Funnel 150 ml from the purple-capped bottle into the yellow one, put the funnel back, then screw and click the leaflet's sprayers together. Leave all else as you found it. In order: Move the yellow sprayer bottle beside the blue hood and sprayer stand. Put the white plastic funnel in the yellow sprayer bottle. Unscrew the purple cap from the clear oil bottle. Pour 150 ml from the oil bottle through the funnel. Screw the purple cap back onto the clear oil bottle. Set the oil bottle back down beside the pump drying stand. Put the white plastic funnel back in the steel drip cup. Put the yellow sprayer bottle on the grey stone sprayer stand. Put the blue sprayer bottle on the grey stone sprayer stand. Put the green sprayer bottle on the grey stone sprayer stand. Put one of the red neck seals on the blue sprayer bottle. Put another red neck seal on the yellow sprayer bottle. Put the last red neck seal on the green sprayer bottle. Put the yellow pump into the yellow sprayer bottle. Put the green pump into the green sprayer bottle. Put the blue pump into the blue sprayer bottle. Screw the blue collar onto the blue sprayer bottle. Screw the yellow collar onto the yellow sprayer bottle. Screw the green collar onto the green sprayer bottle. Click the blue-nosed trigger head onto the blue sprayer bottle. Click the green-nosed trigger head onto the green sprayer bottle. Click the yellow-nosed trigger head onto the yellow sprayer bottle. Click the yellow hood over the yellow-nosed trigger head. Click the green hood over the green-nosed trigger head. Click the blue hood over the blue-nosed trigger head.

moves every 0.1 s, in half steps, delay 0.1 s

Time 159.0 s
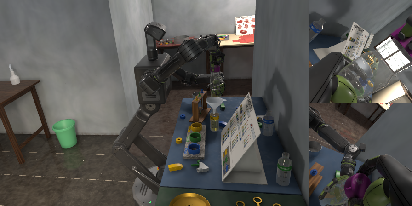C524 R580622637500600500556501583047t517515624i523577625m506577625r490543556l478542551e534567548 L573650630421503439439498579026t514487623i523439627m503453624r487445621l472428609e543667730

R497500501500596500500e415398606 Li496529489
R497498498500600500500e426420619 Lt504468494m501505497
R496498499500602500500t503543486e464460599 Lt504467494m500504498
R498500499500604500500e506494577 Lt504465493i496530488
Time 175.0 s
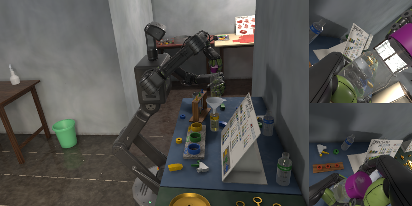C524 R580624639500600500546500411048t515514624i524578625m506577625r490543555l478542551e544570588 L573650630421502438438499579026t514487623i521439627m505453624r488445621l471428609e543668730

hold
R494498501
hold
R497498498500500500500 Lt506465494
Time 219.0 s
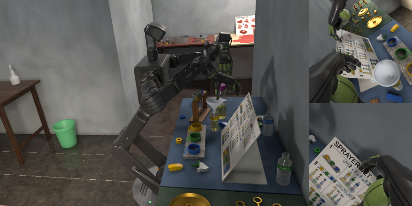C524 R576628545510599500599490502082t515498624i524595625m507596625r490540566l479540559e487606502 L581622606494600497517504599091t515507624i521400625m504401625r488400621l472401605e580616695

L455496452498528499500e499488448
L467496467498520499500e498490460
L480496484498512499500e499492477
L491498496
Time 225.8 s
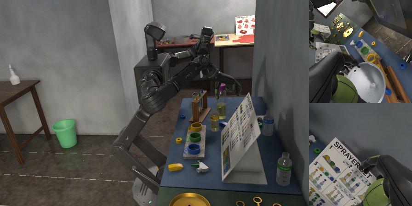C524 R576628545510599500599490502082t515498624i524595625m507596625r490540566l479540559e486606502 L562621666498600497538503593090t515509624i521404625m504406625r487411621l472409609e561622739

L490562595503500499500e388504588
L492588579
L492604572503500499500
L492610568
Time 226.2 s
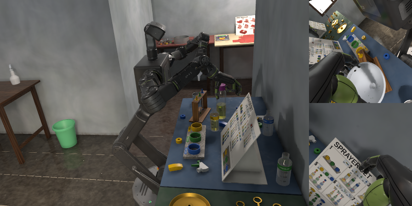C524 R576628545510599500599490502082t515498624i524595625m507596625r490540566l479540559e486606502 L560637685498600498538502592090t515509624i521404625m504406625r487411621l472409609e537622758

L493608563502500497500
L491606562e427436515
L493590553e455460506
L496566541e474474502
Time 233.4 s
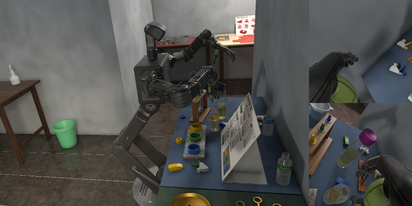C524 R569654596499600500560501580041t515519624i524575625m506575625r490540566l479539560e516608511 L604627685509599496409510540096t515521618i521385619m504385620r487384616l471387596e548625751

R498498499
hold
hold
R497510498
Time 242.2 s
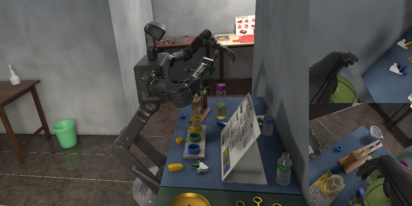C524 R551644592494599486503514599043t515518624i524576625m507576626r490540566l479539559e516607511 L604627685509599496409510540096t515521618i521385619m504385620r487384616l471387596e547624752

R542442492478556504500
R547446488479558502500
R559456485483558500500
R577468480486558500500e523460530
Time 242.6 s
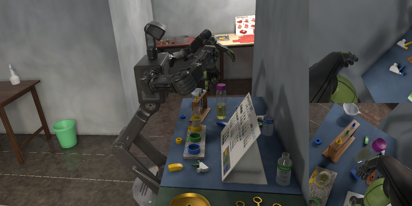C524 R561632590483596476543529586043t515518624i524575625m507576626r490540566l479539559e521595516 L604627685509599496409510540096t515521618i521385619m504385620r487384616l471387596e547624752

R593484474489558498500e526470530
R605492470492560494500e531480533
R611498469493560493500e536484537
R611500469493560493500e541488543
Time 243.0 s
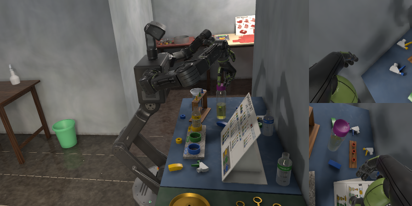C524 R582629585474594478575534556043t515518624i524575625m507576626r490540566l479539559e527588523 L604627685509599496409510540096t515521618i521385619m504385620r487384616l471387596e547624752

R611498469493560493500e544488549
R608500470493558493500e546490556
R605502470493558493500e548492564
R599508473494560491500
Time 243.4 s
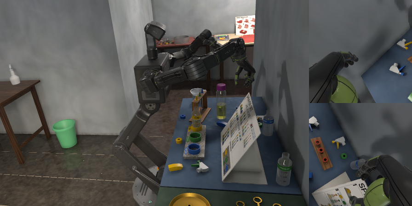C524 R606629579470594486593532516043t515518624i524575625m507576626r490540566l479539559e536586533 L604627685509599496409510540096t515521618i521385619m504385620r487384616l471387596e547624752

R582518476493560488500
R562528480493558485500
R546538483494558484500
R536544486495558482500
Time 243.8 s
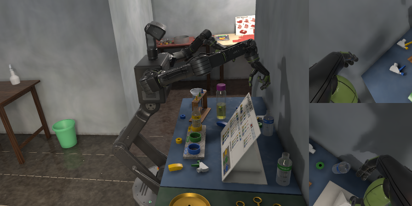C524 R624633575473596495593524472043t515518624i524575625m507576626r490540566l479539559e545586546 L604627685509599496409510540096t515521618i521385619m504385620r487384616l471387596e547624752

R532548488496558481500e520516531
R532546488495558479500
R531546487494558481500
R530546489495556482500
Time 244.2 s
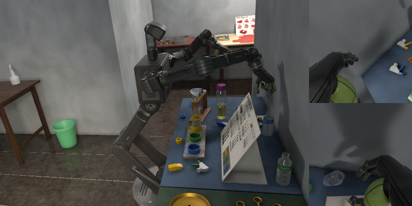C524 R632644573486599500574510434043t515518624i524575625m507576626r490540566l479539559e549590553 L604627685509599496409510540096t515521618i521385619m504385620r487384616l471387596e547624752

R528542490495554482500
R523536491496548485500 L497498498
R516526494497534491500
R509516494497520493500
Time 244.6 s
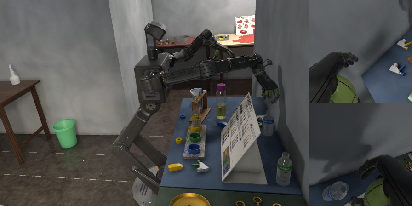C524 R639653571498600500545501411043t515518624i524575625m507576626r490540566l479539559e555598564 L604627685509599496409510540096t515521618i521385619m504385620r487384616l471387596e547624752

hold
hold
hold
hold
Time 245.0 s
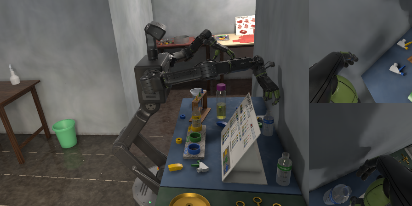C524 R640654571500600499540499408043t515518624i524575625m507576626r490540566l479539559e556601567 L604627685509599496409510540096t515521618i521385619m504385620r487384616l471387596e547624752

hold
hold
R496496499
hold
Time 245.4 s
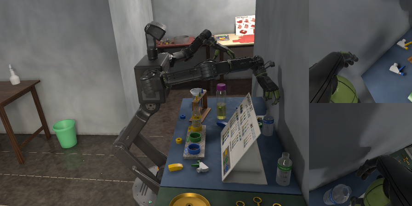C524 R640654571500600499540499409043t515518624i524575625m507576626r490540566l479539559e556601567 L604627685509599496409510540096t515521618i521385619m504385620r487384616l471387596e547624752

hold
R496500499
R496510499500502500500
R497522498
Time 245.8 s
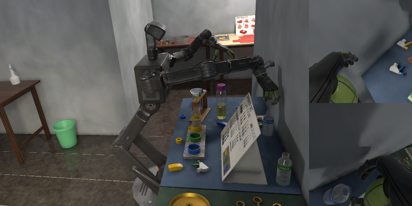C524 R640654571500600499540499408043t515518624i524575625m507576626r490540566l479539559e556600567 L604627685509599496409510540096t515521618i521385619m504385620r487384616l471387596e547624752

R497538498
R497550498e505526503
R497552498e505526506
R497546501e504526508
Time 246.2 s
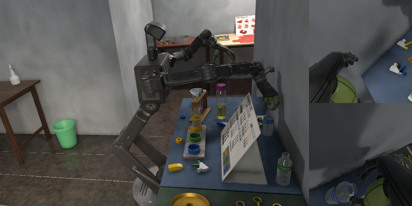C524 R640663571500600499540499408043t515518624i524575625m507576626r490540566l479539559e557604567 L604627685509599496409510540096t515521618i521385619m504385620r487384616l471387596e547624752

R497532501e504522508
R497520498e503514507
R497508498
R497502498
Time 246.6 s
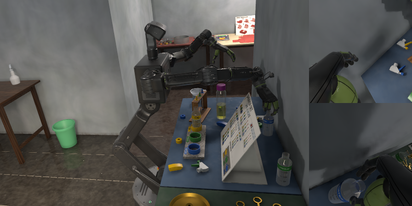C524 R640670571500600499540499408043t515518624i524575625m507576626r490540566l479539559e557608568 L604627685509599496409510540096t515521618i521385619m504385620r487384616l471387596e547624752

hold
hold
Rt500506500i500494500m500493500
Rt500512500i500488500m500487500
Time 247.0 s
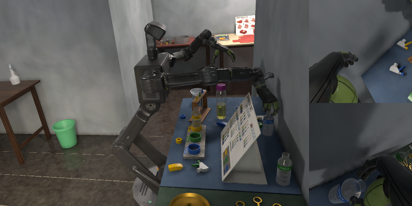C524 R640671571500600499540499408042t515518624i524575625m507575626r490540566l479539559e557609568 L604627685509599496409510540096t515521618i521385619m504385620r487384616l471387596e547624752

Rt500511500i500488500m500487500
Rt500510500i500494500m500494499
Rt500499500
Rt501509497i499495498m499494497r500500499
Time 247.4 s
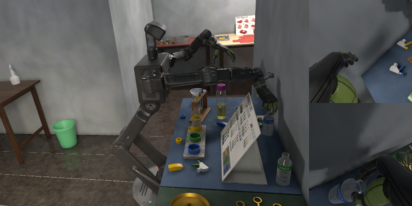C524 R640670571500600499540499408022t515528625i524564626m507565626r490540566l479539559e557609568 L604627685509599496409510540096t515521618i521385619m504385620r487384616l471387596e547624752

Rt502519493i498490496m499489495r500500497l501501498
Rt503527490i498487495m499486494
Rt502523492i499490496m500489495r500500497l501500497
Rt501517495i499492498m500491497r500500497l500500498
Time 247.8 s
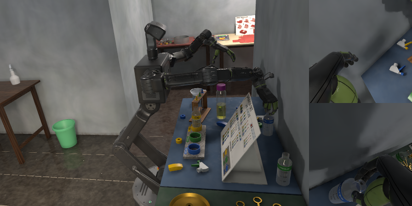C524 R640671571500600499540499408018t515529624i523563625m506563625r490540563l479539557e557609568 L604627685509599496409510540096t515521618i521385619m504385620r487384616l471387596e547624752

R496496499l500500498
R496488499r500500497l500500498
R497476498l500501498
R497456498502500501500r500501497l500501498
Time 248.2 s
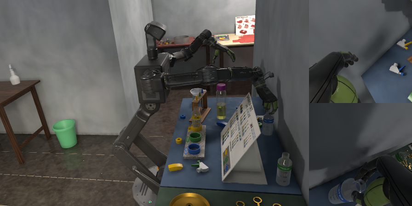C524 R640669571500600499540499408019t515529624i524563625m506563625r490540560l479539554e557608568 L604627685509599496409510540096t515521618i521385619m504385620r487384616l471387596e547624752

R495438497502498501500
R491426499502488504500r500501498l500501498
R484426501503478507500
R475432505505464511500
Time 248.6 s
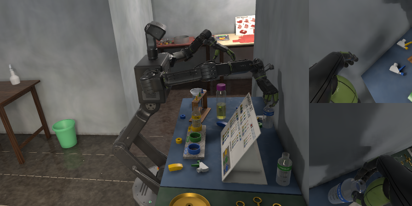C524 R639656571498600500545501411019t515529624i524563625m506563625r490541557l478541552e556602566 L604627685509599496409510540096t515521618i521385619m504385620r487384616l471387596e547624752

R469442506505452513500r499501499l500501499e475452451
R465448505506446516500t501518494i499491497m499490496
R463450508505444518500t501517494i499492497m499491496
R463450508506442516500r500501499
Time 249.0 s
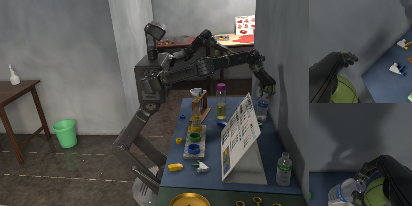C524 R632644572486599501573510432019t515529624i524563625m506563625r490542556l478542551e551592555 L604627685509599496409510540096t515521618i521385619m504385620r487384616l471387596e547624752

R464450507506442516500t501517495
R470444498502448511500t501518494i498491497m500490496
R477434484497458505500t501517495i499492498m500491497e478472480
R489420463490474493500e472464481
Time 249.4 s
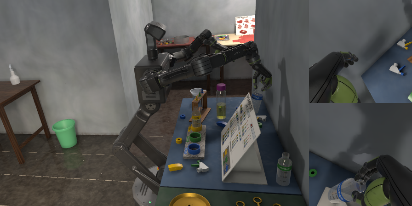C524 R625633573478597495592519466019t515529624i524563625m506563625r490543556l478542551e546587547 L604627685509599496409510540096t515521618i521385619m504385620r487384616l471387596e547624752

R499406446486486481500i499492498e467462477
R504398435484492474500
R503398432483494471500
R490408437486492474500
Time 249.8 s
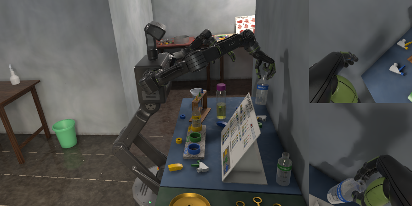C524 R626613561493598483597503475019t515529624i524563625m506563625r490543556l478542551e538579542 L604627685509599496409510540096t515521618i521385619m504385620r487384616l471387596e547624752

R467422449490486479500
R432446465502474487500e426492427
R400466483511462495500e409508413
R380478491516456501500t501518494i498491497m500490496e406526414
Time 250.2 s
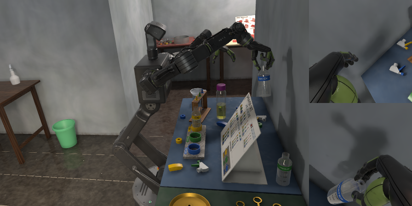C524 R618598551509598480599489490019t515529624i524563625m506563625r490543556l478542551e526575530 L604627685509599496409510540096t515521618i521385619m504385620r487384616l471387596e547624752

R371484497521452505500t501521493i498490497m500489495e408540422
R367488499521450505500t501523492i498488496m500488494e410546433
R372490499517452507500t502525491m499487494
R381494489510452507500
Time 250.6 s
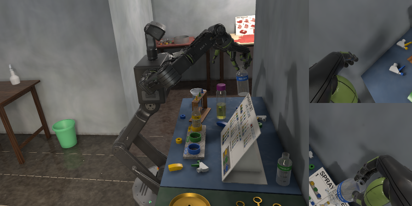C524 R590595551511599497597490524018t514529624i524562625m506563625r490543556l478542551e505583513 L604627685509599496409510540096t515521618i521385619m504385620r487384616l471387596e547624752

R395502476500454507500
R411514461485458507500
R424526452475462507500
R424544462482470509500
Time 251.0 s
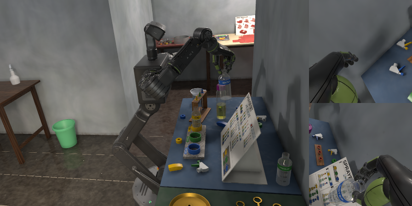C524 R569597544509599495584495553018t514529624i524562625m505563625r490543556l478542551e492592505 L604627685509599496409510540096t515521618i521385619m504385620r487384616l471387596e547624752

R420560479492480512500
R415572497505488513500
R410580511515492517500
R409584515519496518500
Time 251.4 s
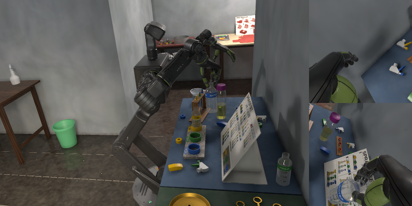C524 R552611540502600493576503565018t514529624i524562625m505563625r490543556l478542551e479602502 L604627685509599496409510540096t515521618i521385619m504385620r487384616l471387596e547624752

R412586515518496517500
R427592508514492512500
R442600499508486506500e420558521
R462608488502480497500e428552523
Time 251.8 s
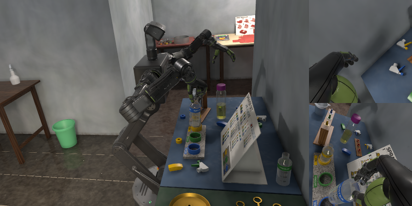C524 R534631542492600504572503569018t514529624i524562625m505563625r490543556l478542551e461616503 L604627685509599496409510540096t515521618i521385619m504385620r487384616l471387596e547624752

R479606481498478489500e437542525
R488588479495482489500e456530521
R491564484497486491500e470518516
R497532493497492493500
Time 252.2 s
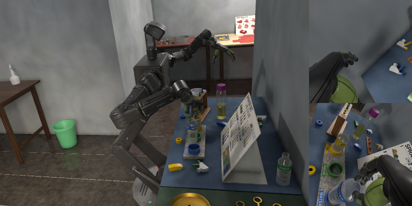C524 R530652539498600502562500579018t514529624i524562625m505563625r490543556l478542551e448625508 L603626685509599496409510540096t515521618i521385619m504385620r487384616l471387596e547624752

R499510497t501521492i498489496m501489495
Rt501516495i498492497m501491496
hold
Rt501517495m499492497
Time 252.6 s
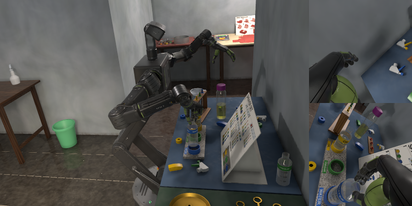C524 R530655538500600501560499580019t514529624i523562625m507563625r490543556l478542551e446626509 L604627685509599496409510540096t515521618i521385619m504385620r487384616l471387596e547624752

hold
R501498503
R502498504
hold
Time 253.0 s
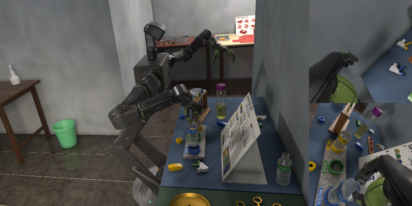C524 R530655538500600501560499580019t514529624i523562625m506563625r490543556l478542551e446626509 L604627685509599496409510540096t515521618i521385619m504385620r487384616l471387596e547624752

hold
hold
R500502500
R497508501499500497500
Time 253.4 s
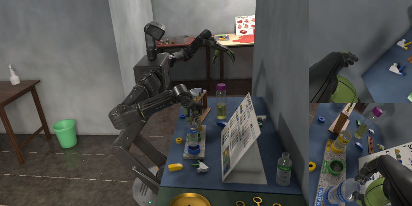C524 R530655538500600501560499580019t514529624i523562625m506563625r490543556l478542551e446626509 L604627685509599496409510540096t515521618i521385619m504385620r487384616l471387596e547624752

R497514501
R498522503499500497500
R499528502
R499532502
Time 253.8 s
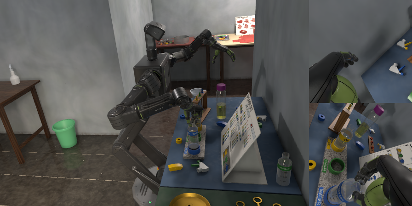C524 R530659538501600501560498580019t514529624i523562625m506563625r490543556l478542551e445626510 L604627685509599496409510540096t515521618i521385619m504385620r487384616l471387596e547624752

R500528500
R499524502
R499516502
R499512502
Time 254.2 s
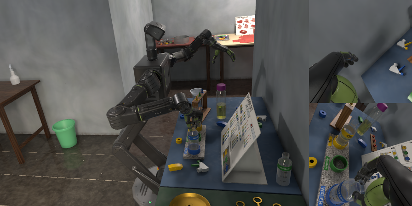C524 R530665538501600501560498580019t514529624i523562625m506563625r490543556l478542551e443626510 L604627685509599496409510540096t515521618i521385619m504385620r487384616l471387596e547624752

hold
hold
Rt502514496i499494498m500493497
Rt501505499i500498499m500497499
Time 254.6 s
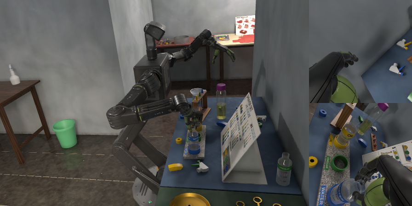C524 R530666539502600501560498580019t514529623i523562625m506563625r490543556l478542551e443626511 L603627685509599496409510540096t515521618i521385619m504385620r487384616l471387596e547624752

Rt500499500i500501500m500501500
Rt500497500i500503500m500503500
Rt500495500i500505500m500505500
Rt501491500i500510500m500511500r500500503l500498504
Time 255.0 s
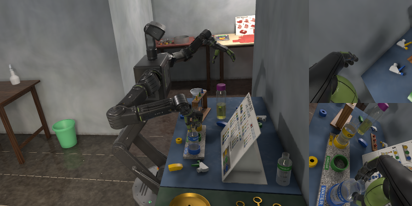C524 R530666539502600501560498580024t514526624i523565625m506565625r490543556l478542551e443626511 L604627685509599496409510540096t515521618i521385619m504385620r487384616l471387596e547624752

Rt501493501m500509500r500499503l500499503
Rt501496501m500505500r500498507l501498506
Ri501501501r500499503l501500503
R500490500r500500502l500500503
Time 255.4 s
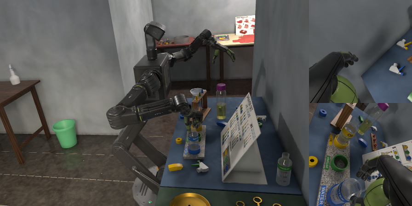C524 R530666538501600501560498580041t515519624i523574625m506575625r490541561l478540556e443626511 L604627685509599496409510540096t515521618i521385619m504385620r487384616l471387596e547624752

R500480500r500500502l500500502
R509464501501504498500e508502496
R519448504501510498500r500500502e518500491
R543436505501524498500r500500502l501500501e534488482
